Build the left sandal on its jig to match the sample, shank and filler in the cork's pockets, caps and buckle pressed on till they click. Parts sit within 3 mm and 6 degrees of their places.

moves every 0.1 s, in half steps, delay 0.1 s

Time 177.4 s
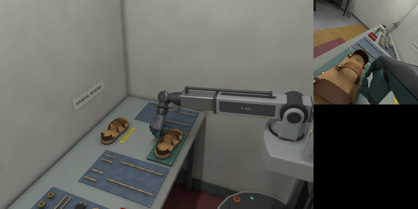C530 R502721541500600501460501408000t518537604i519556604m507532573r492529568l484531559e532666557

hold
R502502501
R504514501
R508524501
R506524500
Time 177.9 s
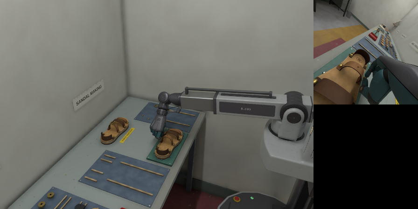C530 R503723541500600500460500408000t518537604i519556604m507532573r492529568l484531559e533669558

R504522501
R501518503
R499512502t500502499i501497499
R500508500t500501500i500499500r500500499
Rt500499500i500501500r500500501
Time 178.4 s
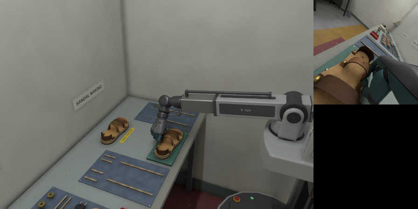C530 R503727541500600500460500408000t518537604i519556604m507532573r492529568l484531559e533672558

Rr499500500
Rt501498500r500500499
Ri500502501r500500499
Rt501496501i499504501
Rt501495502i499506502
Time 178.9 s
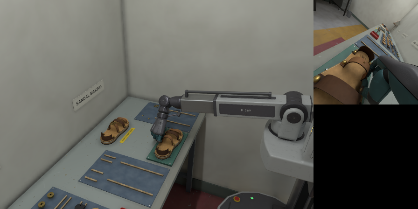C530 R503728541500600500460500408000t518535604i519558603m507532573r492529568l484531559e533673558

Rt501495501
Rt500498499i499504501
Rt500501499i500501500
Rt499503499m500501503r500501503l500500502
Rm500500506l499500506
Rm500503510l499500505
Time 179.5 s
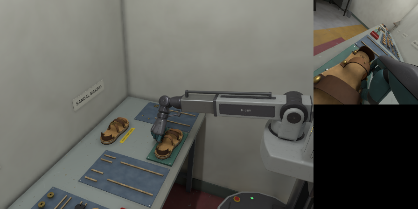C530 R504728541500600500460500408001t518532604i518563605m507533574r492529569l484531559e533673558

Ri500499500r499501503
R499496502i500498499m500503507r499501506l500502507
R499478502t500503498i501496498m500500501r500500502l500501504
R500456500t500502499m500499497r500500498l501500501
R502432501t500500501i500501500m500501502r500501502l500501502
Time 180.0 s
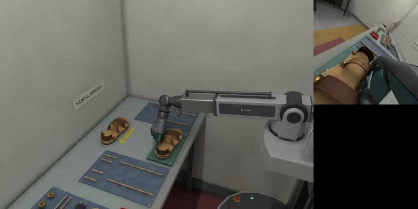C530 R503724541500600500460500408000t518534603i519560604m507535584r492530576l482532568e533668557

R501420503
R499430502t500499501m500501503l500501502
R499448502m499501502l500501502
R499472502
hold
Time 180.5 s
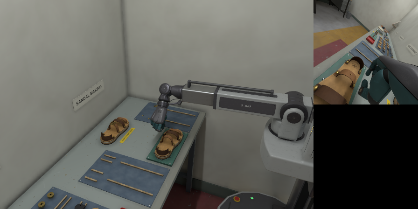C530 R504707541500600500460500408000t518534604i519562604m506536586r491532578l482532569e534655557

Rl500500501
hold
hold
hold
B503503500
B513510500
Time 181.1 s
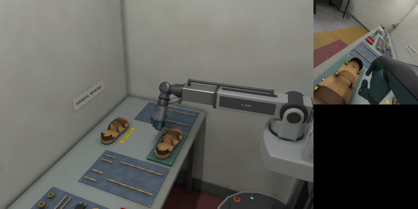C530 R503706541500600500460500408000t518534604i519562604m506537587r491532578l482533570e533655557

B526518500
B534525500
B535526500
B529522500
B518513500
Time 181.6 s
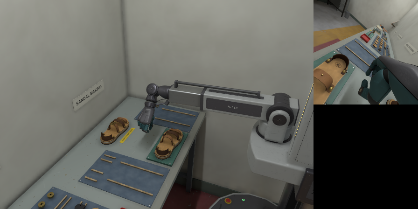C530 R482707536501600500460500408000t518534604i519562604m506537587r491532578l482533570e513655553

hold
hold
hold
hold
hold
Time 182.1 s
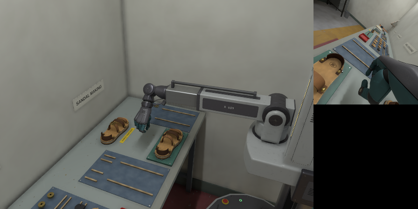C530 R482706536500600500460500408000t518534604i519562604m506537587r491532578l482533570e512655552

hold
hold
R498500523500506500500
R494502549500510500500
R492502574500516500500
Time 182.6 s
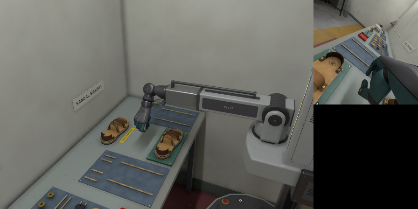C530 R481707541500600500457500410000t518534604i519562604m506537587r491532578l482533570e512655557

R490502595500522500500
R487502608500526500500
R487502615500526500500
R486502617500526500500
R486504617502528501500
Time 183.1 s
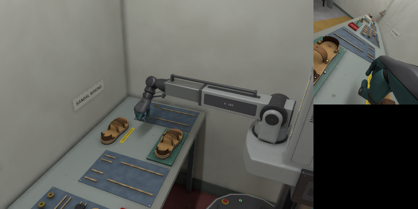C530 R478707570500600499437499422000t518534604i519562604m506537587r491532578l482533570e513656580

R486504617502528501500
R487506615502526501500
R487512615502526501500
R487520615502528501500
R487532610502528501500
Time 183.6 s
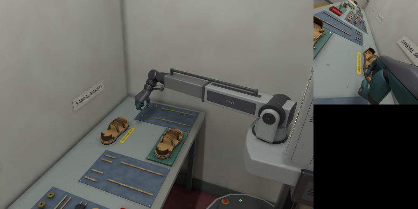C530 R476710602500600499419500442000t518534604i519562604m506537587r491532578l482533570e514658605

R487546602502526501500
R491562582500526500500
R493572557500524500500
R497568531502518501500
R498550510502512501500
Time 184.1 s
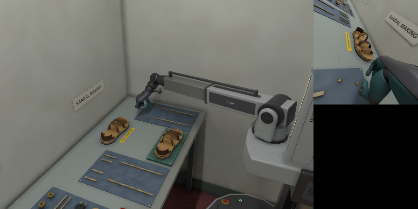C530 R474727622500600499408499461000t518534604i519562604m506537587r491532578l482533570e515673619

R500526500503506499500
R499508497
hold
hold
R499510497
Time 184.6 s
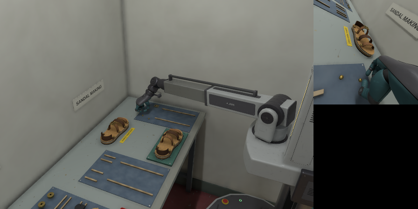C530 R474730622500600500407500464000t518534604i519562604m506537587r491532578l482533570e515675618

R499522497
R499524497
R500520500t500502500i500499500
R500514500t499505500i500496500
R500510500
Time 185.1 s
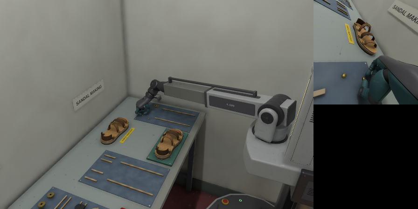C530 R474736621500600500407500464000t518536604i519561604m506537587r491532578l482533570e515680617

Ri501496499
Ri501495499
Rt501498499i500499499
Rt501500498i500498498m501499498r500499497l501499499
Rt501501497i500498498m501498496r500499496l501499496
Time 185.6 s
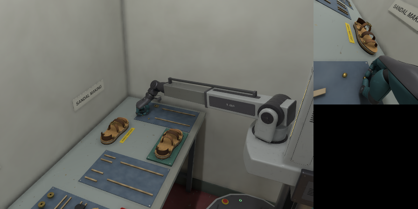C530 R474736621500600500407500464000t518537604i519557603m506536587r491532578l482532570e515681617

Rt501503498i501496498l502499496
Rt500503499m500498496r500499496l502499496
Rm500498496r500499496l501500496
R499498502m500498496r500499496l501499496
R499488502m500499496r500499496l501500496
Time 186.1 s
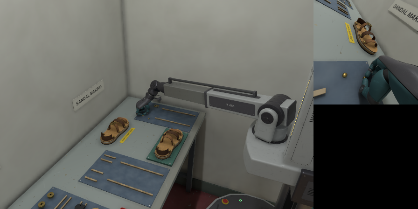C530 R474736621500600500407500464000t518538604i520556603m507533580r492530573l483531563e515681617

R501472498500496500500t500504498m500499496r500499496l501500497
R504452491500488500500
R510440478500482500500i500496498m500499496r500499496l500500498
R529450445500474500500
R546464412500468500500
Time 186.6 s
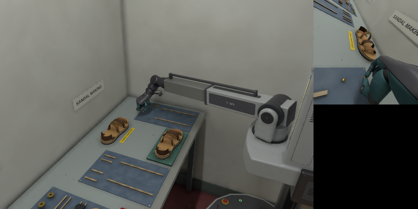C530 R477724615500600501413500451000t518538604i519556603m507532575r492529568l483531559e517670614

R554478396498466499500m500501498r500500497
R555488393498466499500
R555496393498466499500
R556500391498466499500
R557500389498466499500
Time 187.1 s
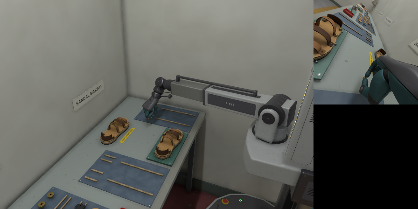C530 R492721585499600501433500426000t518538604i519556603m507533573r492529567l483531558e526667591

R556500391499466497500
R554502396499466497500
R550504406498470499500
R538502427498476499500
R525500450499484497500
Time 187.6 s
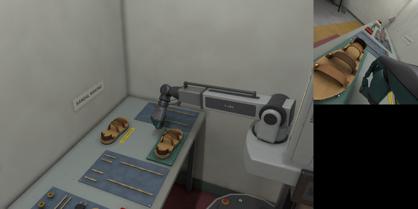C530 R505720558499600501457500410000t518538604i519556603m507533573r492529567l483531558e534666570

R512502474499492497500
R503502493
hold
hold
hold
R503512503
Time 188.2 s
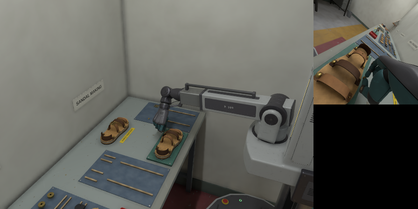C530 R507721555500600500460500408000t518538604i519556603m507533573r492529567l483531558e534666567

R505524504
R506526502
R504522501
R500516500
R497512501i501497499
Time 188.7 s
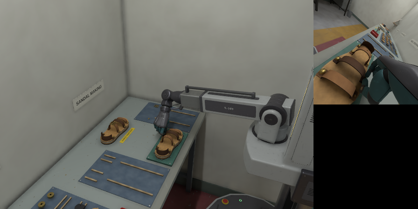C530 R508726555500600500460500408000t518538604i519556603m507533573r492529567l483531558e535671568

R499508502t500501499i500499499r500500499
Rt500499500i500501500r500500501
Rr499500500
Rt500498500r500500499
Ri499502501r500500499
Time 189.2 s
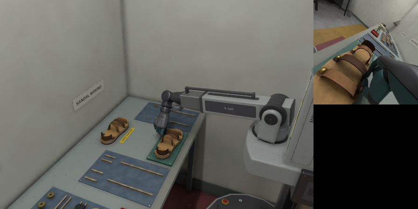C530 R508727555500600500460500408000t518537604i519557603m507533573r492528567l483531559e535672568

Rt500496500i499504501
Ri499505501
Rt500498500i499503500
Ri500502500m500501503r500500503l500500504
Rm500502505r499502505l500499505
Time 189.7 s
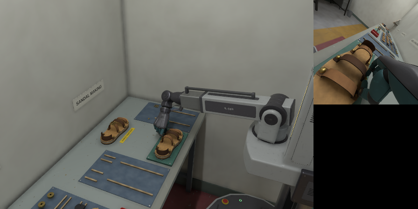C530 R508727555500600500460500408000t518533604i518561604m507533573r492528568l483531559e535672568

Ri500501501m500502510r499501506l499501508
Rm500502506r499502506
Rl500501504
Rm499501503r500501503l500501502
R499498504m499501503r500501502l500501502
R492490516500502500500l500501502
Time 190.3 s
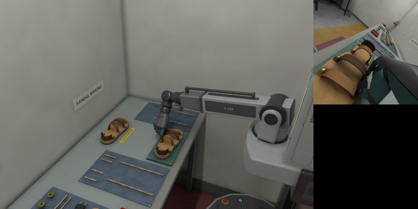C530 R508727555500600500460500408001t518533604i518563605m507536582r491531576l482531567e535672568

R483484534500504500500m500501502l500501503
R472488564500508500500m500500502
R459496593500512500500
R451500608500514500500
R449502613500516500500m500500501l500500501
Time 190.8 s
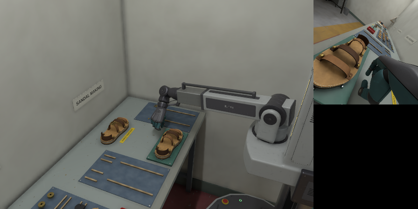C530 R501725572501600500453500412001t518533604i519563605m506536586r491532578l482532570e528670585

R448502615500516500500m500500501
R451504614502516501500
R453508608501514503500
R457512599501512503500
R466520573502510501500
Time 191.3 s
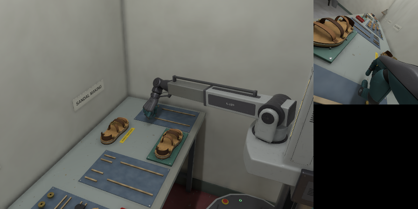C530 R488726603500600499441499419001t518533604i519563605m506536586r491532578l482532570e517673613

R479524544502508501500
R492516521
hold
hold
hold
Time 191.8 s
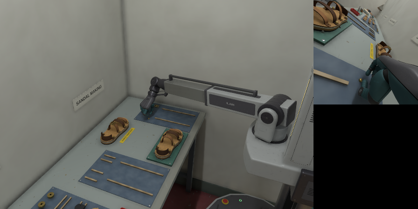C530 R484730612500600500438500422001t518533604i519563605m506536586r491532578l482532570e516676618

R499510497
R499522497
R499524497
R498518499t500502500i500498499
R500514500t500505500i501495499
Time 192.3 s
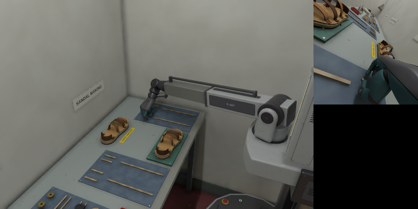C530 R484734611500600500438500422001t518533604i519562605m506536586r491532578l482532570e516680617

R500510500
R500506500i501496499
Ri500495499
Rt499501500
Rt500498499i500499499
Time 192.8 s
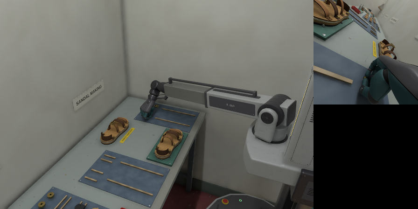C530 R484736611500600500438500422000t518538604i519556604m506536586r491532578l482532570e516681617

Rt500502498i500498498m500499497r500499497l501500498
Rm500498496r500499496l502499496
Rt501504498i501496498m500498496
Rm500498496r500499496l502499496
R499498502t500503498m500498496r500499496l501499496
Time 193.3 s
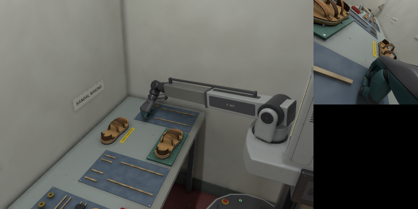C530 R484736611500600500438500422000t518537604i519556603m506534583r491531575l483531566e516681617

R499488502m500499496r500499496
R500474500m500499496r500499496l501500497
R502456494m500499496r500499496l501500497
R509444486501496498500m500499496r500499496
R529452457501494498500m500500497r500499496l500500498
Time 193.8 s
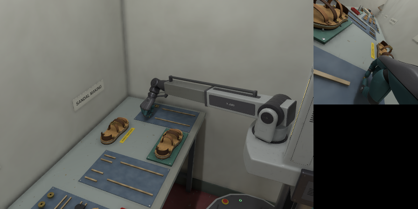C530 R485729610500600500438500422000t518537604i520556603m506532577r492529570l483530561e516673616

R546464428498494499500
R557476410498494499500m500500498r500500497
R559486405500494500500
R560494403500494500500
R559498405498494499500
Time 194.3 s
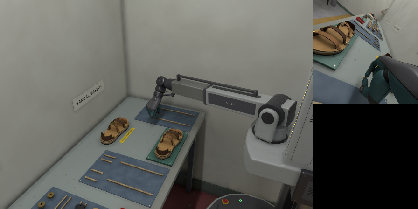C530 R498721588500600501443500418000t518537604i520556603m506532574r492529567l483530559e531667593

R556500412498494499500
R551500421498494499500
R538500437498494499500
R526500459
R512500479
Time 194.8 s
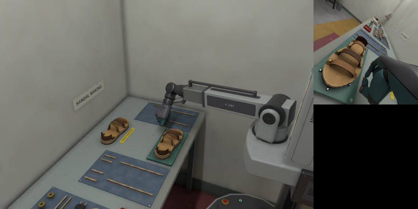C530 R511721568499600500447500415000t518537604i520556603m506532573r492529567l483530559e541666577

hold
hold
hold
hold
hold
R506512502
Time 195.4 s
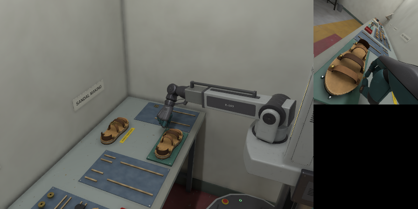C530 R512721565500600500447500415000t518537604i520556603m506532573r492529567l483530559e542666574

R510524502
R508524501
R504520500
R500516500
R499512502i500497498
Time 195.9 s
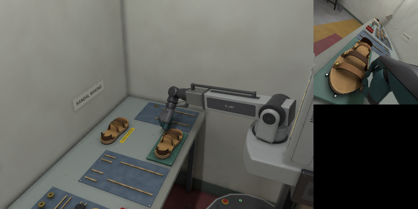C530 R514726565500600500447500415000t518537604i520556603m506532573r492529567l483530559e544671574

R499508502t500501499i500499499r500500499
Rt500499500i501500500r500500501
Ri500501500r499500500
Rt500498500r500500499
Rt500498500i499502500r500500499
